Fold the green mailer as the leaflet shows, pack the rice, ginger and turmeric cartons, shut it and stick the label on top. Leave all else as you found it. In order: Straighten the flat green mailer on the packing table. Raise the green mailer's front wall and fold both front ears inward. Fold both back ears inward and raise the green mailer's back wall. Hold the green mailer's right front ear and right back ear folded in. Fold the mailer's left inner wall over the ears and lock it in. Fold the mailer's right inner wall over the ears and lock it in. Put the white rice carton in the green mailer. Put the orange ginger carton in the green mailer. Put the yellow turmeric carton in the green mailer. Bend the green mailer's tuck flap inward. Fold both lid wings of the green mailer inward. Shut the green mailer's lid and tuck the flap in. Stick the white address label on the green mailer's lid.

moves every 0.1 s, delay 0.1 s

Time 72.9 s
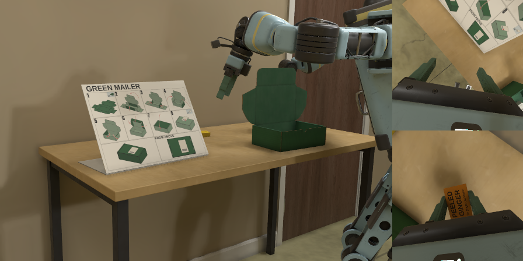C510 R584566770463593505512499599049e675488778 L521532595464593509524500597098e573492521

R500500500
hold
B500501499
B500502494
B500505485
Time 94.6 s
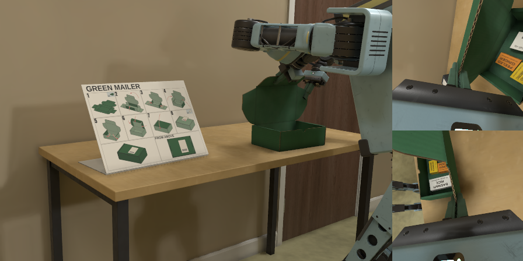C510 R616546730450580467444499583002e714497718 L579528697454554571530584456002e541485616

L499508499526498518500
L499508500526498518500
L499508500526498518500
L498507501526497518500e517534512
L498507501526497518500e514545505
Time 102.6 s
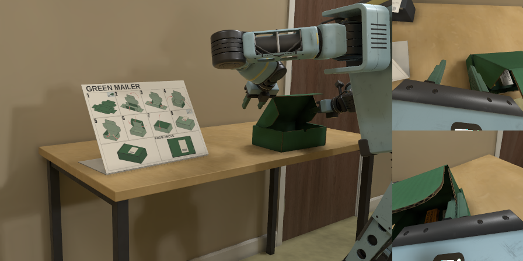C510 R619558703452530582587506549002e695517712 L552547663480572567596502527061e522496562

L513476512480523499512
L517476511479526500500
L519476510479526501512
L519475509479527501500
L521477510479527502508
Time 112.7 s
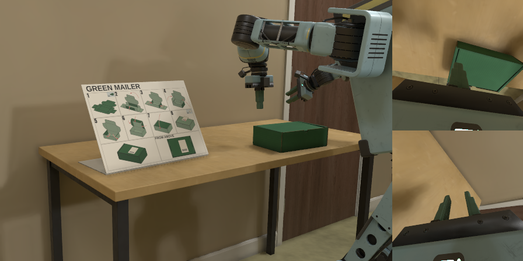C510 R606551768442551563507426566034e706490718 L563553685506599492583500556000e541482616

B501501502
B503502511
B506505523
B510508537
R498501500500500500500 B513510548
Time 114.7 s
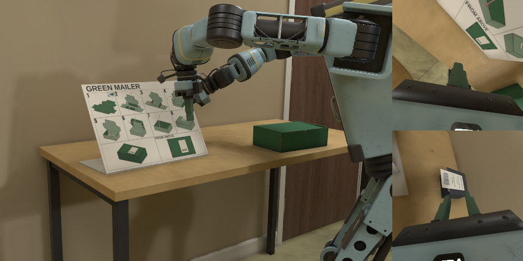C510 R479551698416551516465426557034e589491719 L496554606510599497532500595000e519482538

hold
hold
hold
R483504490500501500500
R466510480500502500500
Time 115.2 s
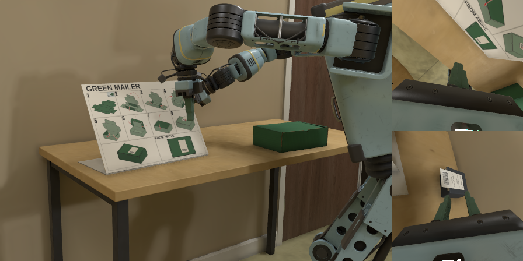C510 R478551699416551516466426557034e589491719 L496554606510599496532500595000e519482539

R462522477500502500500
R468530483
R472535488
R474533492e479527463
R480523500e485518471
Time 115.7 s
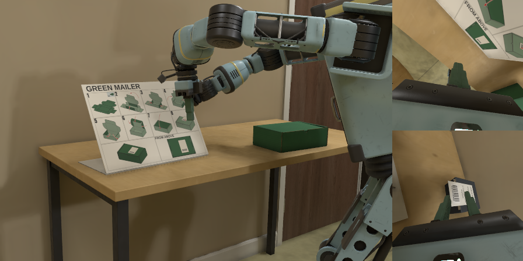C510 R461566690416552518467426559034e574502702 L496554606510599496532500595000e519482539

R486510508
R493503508
hold
hold
R500500500501500500466
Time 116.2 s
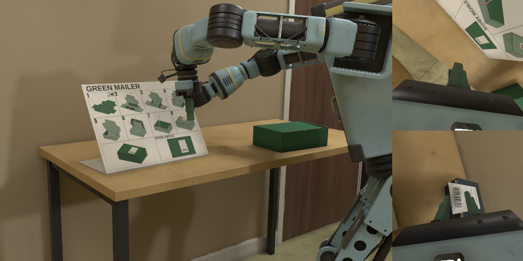C510 R456570691416552518467426559034e570507693 L496554606510599497532500595000e519482539

hold
hold
hold
hold
R499511502
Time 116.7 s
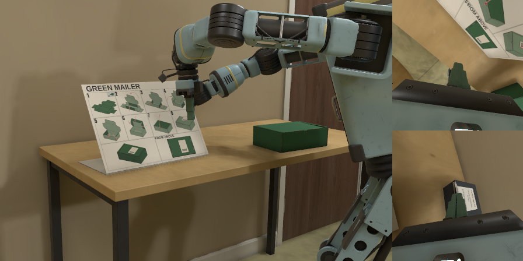C510 R456567691416550519468425557000e570506694 L496553606509600497532500595000e519482539

R499509503
R498502504
R498493505
R497482507
R496472509
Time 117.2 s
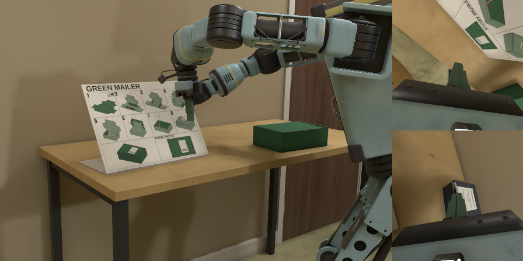C510 R456566692416551518467425558000e570505695 L496554606510599496532500595000e519482539

R497470507
R497467507
R498463503e501471506
R500463500e502471506
R501477499e502482503
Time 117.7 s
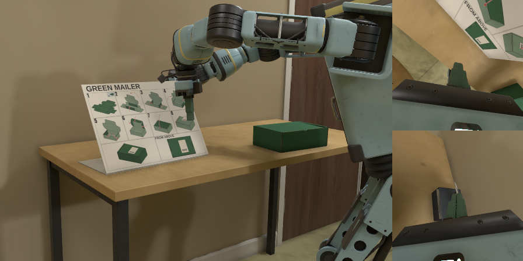C510 R454547695416551518467425558000e571492698 L496554606510599496532500595000e519482539

R501492500
hold
hold
hold
hold
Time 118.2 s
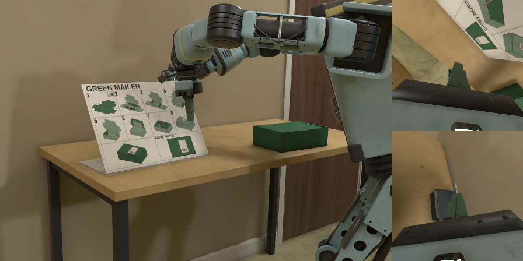C510 R454544695416551518467426558000e571488699 L496554606510599496532500595000e519482539

B499499497
B496498488
B493496475
B489493462
B485491451
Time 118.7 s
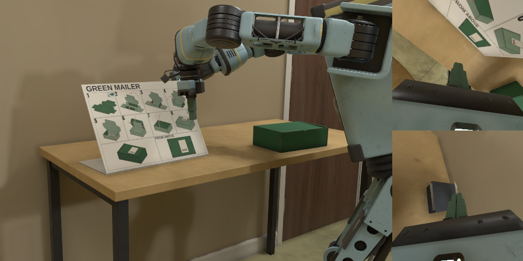C510 R462544704417551522470426559000e577488701 L499554613510599496537500593000e519482543

B482490441
B480489433
B478488427
B478488425
B477488423
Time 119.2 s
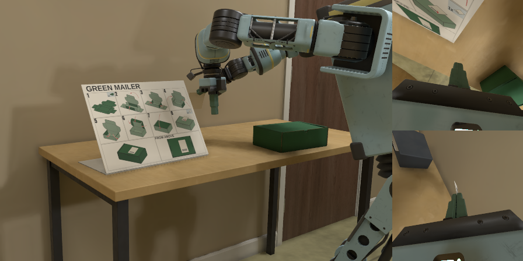C510 R506544743425551541485426565000e614488712 L520554646508599494558500581000e522482571

B478488425
R500500499500501500500 B479488429
R499500499 B481489435
B483491443
B486492453
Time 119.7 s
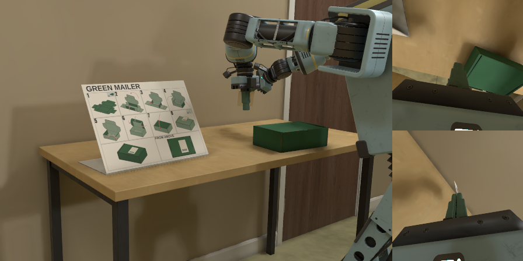C510 R563544772439551560503426567000e660488714 L551554675506599492578500563000e534482603

R499500499 B490494465
B493496477
B497498490
hold
hold
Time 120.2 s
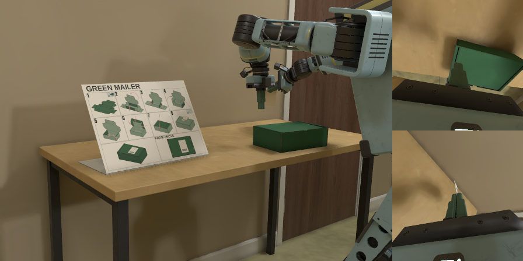C510 R585543778445551566510426566000e680488711 L565554683505599491583500555000e542482616

hold
hold
hold
R504500479499495500500
R508500457499490500500
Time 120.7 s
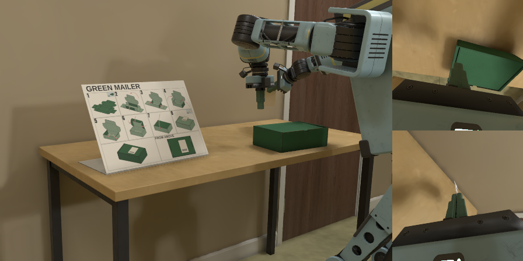C510 R585544778444551565509426566000e680488711 L564554683506599491583500556000e541482615

R511498448499488500500
R510498447499487500500e532492506
R509499448499487500500e527493504
R509499448498488500500e525495503
R509500448498488500500e523497502
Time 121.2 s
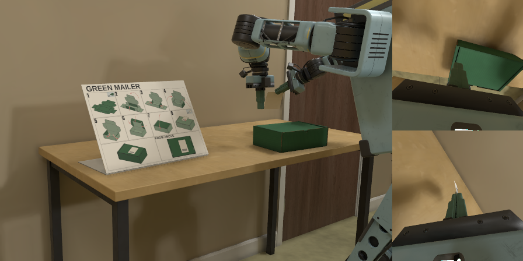C510 R590542750431552550494426567000e697484715 L564554683506599491583500556000e542482615

R509498448499487500500e521497501
R509498447499487500500e518497501
R509499448498487500500e515498500
R509500448498487500500e513498500
R509497448499487500500
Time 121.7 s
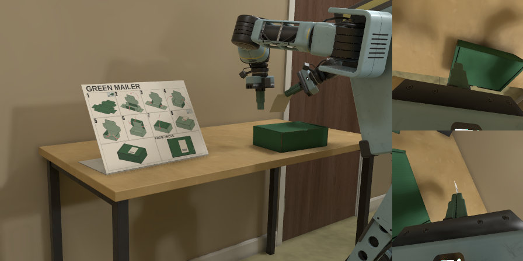C510 R595542723422553532478428566000e708483716 L564554683506599491583500556000e541482615

R510500448499488499500
R509497449499488500500
R509498448499487500500
R509499452499488499500
R505499470499493499500e498496500
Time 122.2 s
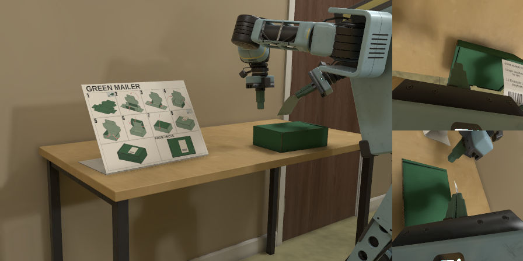C510 R601541695417554513463429560000e712483716 L564554683506599491583500556000e541482615

Re498497500
hold
R500500501
R500503499
R499514494500502500500
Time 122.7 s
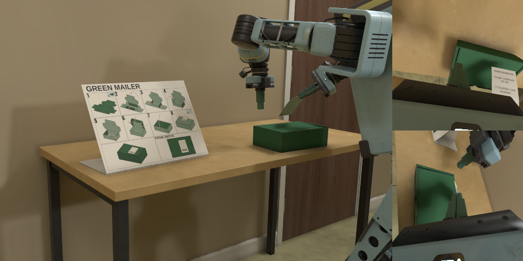C510 R602540689417554509460429558000e712482716 L564554683506599491583500556000e541482615

R498526489500503501500 L502501501
R499528490501502501500e491529501 L514505508498501499500
R501523494502501501500e495522500 L528508516496501498500
R504519494503501502500e499522499 L535510520495502497500
R507519490504500503500e502526497 L536511520495502497500
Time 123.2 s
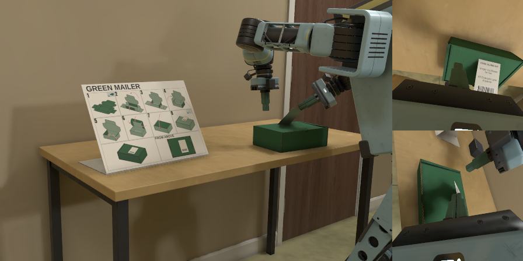C510 R602553685416553513463428558000e708493716 L572556688508599487584500555000e546484621

R507520488505500504500e503528496 L534513518496501498500
R506521488505500504500 L534515517498501498500
R505522490505500503500 L533519514
R504520493505500503500 L531521511
R502512496 L519517507
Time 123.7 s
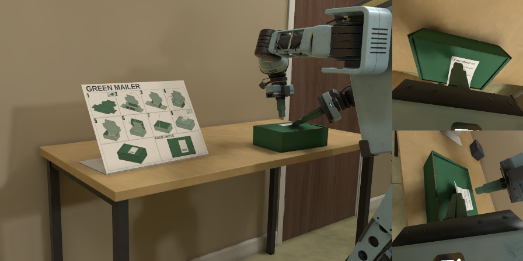C510 R605564680413547518468420551000e709508714 L590565697511598482585500553000e563492634

L507514502
L500512500
R500500500500499500500 L500512499
R500500500 L500508500
hold
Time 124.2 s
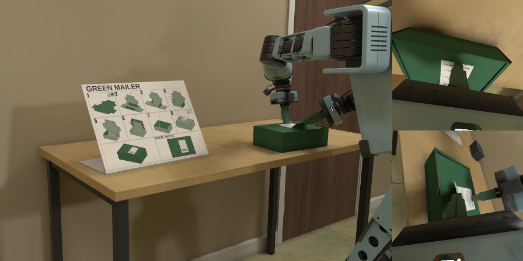C510 R605566680413545518469419550000e710512713 L593571698511598483585500553000e568497636

R500500500500500500500
hold
R500499500500500500514
hold
hold
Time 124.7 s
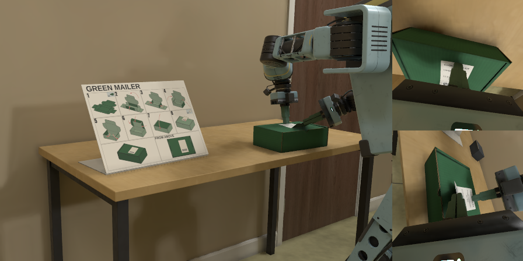C510 R605566680413545519469419550008e710512713 L593571698511598482585500553000e568497636

hold
R501498498
R505496492
R510495483
R517498473e499509498
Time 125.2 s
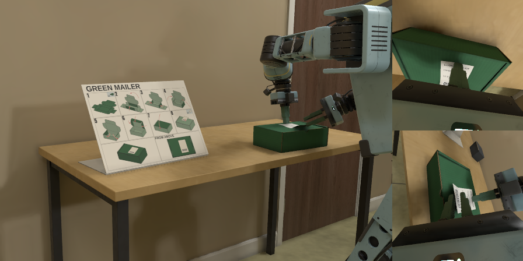C510 R607565677413545518469419550014e710512713 L593571698511598483585500553000e568497636

R520503468e498515496
R515518476e499523492
R507530487e501525490
R499525501e501514494
R494512510e500501500 L501505498
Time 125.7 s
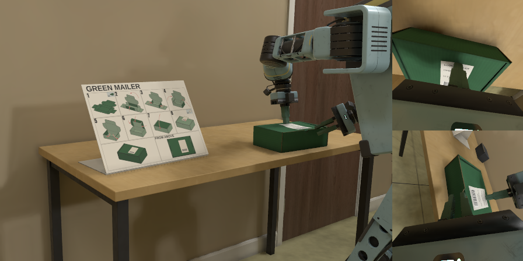C510 R614573665413545519469419550014e710521710 L593571698511598483585500553000e568497636

R495504510 L506505490e492496497
L511505481
L514505475
L516505472
L516505472
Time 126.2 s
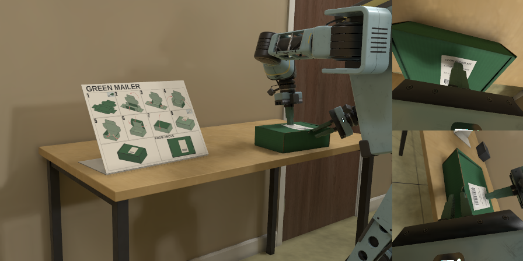C510 R613575668413545518469419550014e710522710 L597571692510598484585500553000e563494634

L516504474
R498499502 L516504474e492496495
R498499502 L515503475e493495496
L509503483
hold
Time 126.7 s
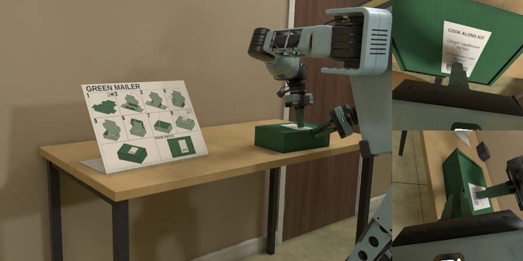C510 R613575668413545518468419550014e710522710 L605571680510598484585500553000e557492630

L501502497
hold
hold
R507487499495500497514 L500488499499500500526
R516475500490501493527 L498474498499500500540
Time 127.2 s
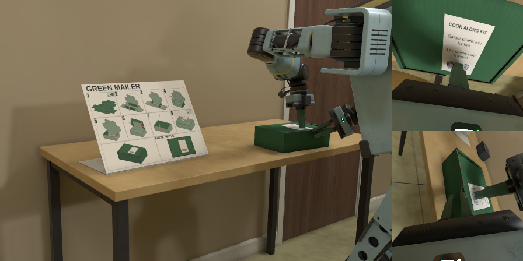C510 R613575668413546518468420551014e710522710 L606571678511598483585500553000e556491630

R520473511490503490500 L486469493502500501500
R520478523493506487519e514454510 L474476484503500502533
R518480531496507486500e511451507 L465480480504499502500
R518481535498508485512e512451505 L462481478504500503516
R519482536498508485500e513453501 L463482476504500503500e472481466
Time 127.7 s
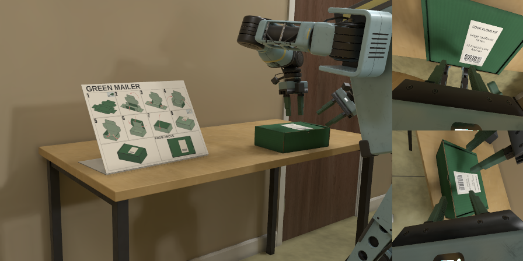C510 R623561678426565518458435564060e718501715 L594557671508599488585500553060e547482621

R520481536498508486512e513454498 L463481477505500503512e474482463
R519480536498508486500e513456495 L463481477505500503500e475485461
R519480536498509485513 L462482476504500503512e477488459
R519480536498509485500 L462481477504500503500e480489458
R518481534498508486500 L465483479504500503500e483493460
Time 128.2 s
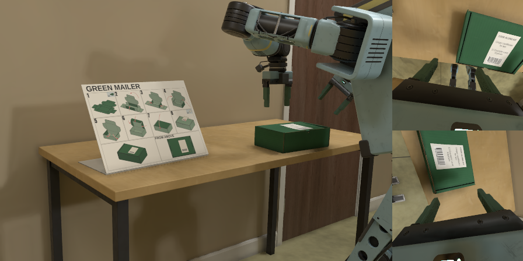C510 R633550697449583524453450573090e725477714 L574547658502600497585500553090e533473600

R512488521499505491500 L479489487e490495474
L493497495
hold
hold
L500500500500500500500
